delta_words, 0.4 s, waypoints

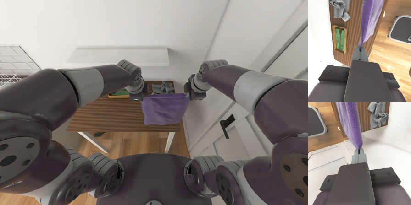R 169 405 364, -1 91 42, -1 -42 91, 3. L -66 416 368, 5 91 41, 0 41 -91, 5. Base. Head 0 52. Camera 844, 0 79 61, 100 0 0

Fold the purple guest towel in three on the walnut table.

R left 9 down 28 near 29 tipnear 5 close 2 L left 7 down 21 near 30 tipnear 5 close 2 B500500500
